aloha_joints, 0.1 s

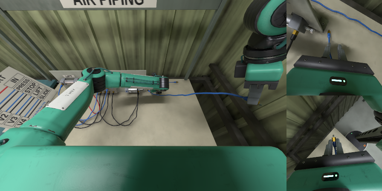R joints 148 57 -119 135 -45 114 18, 291 -321 442, -30 -39 -87, -80 60 1, 13. L joints 76 0 -103 79 49 -82 105, 630 -90 68, 48 15 -87, 29 -96 0, 24. Torso joints 747. Base. Head 0 53. Camera 130 -3 670, 60 0 -80, 0 -100 0
[1.334, 0.004, -1.794, 1.384, 0.848, -1.424, 1.838, 0.21, 2.584, 0.999, -2.075, 2.361, -0.789, 1.996, 0.307, 0.12, 0.747, 0.000, 0.000, 0.000, 0.002, 0.926]

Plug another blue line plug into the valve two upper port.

[1.334, 0.007, -1.794, 1.385, 0.849, -1.423, 1.836, 0.21, 2.741, 1.042, -2.242, 2.377, -0.808, 2.012, 0.229, 0.00, 0.746, 0.000, 0.000, 0.000, 0.003, 0.926]
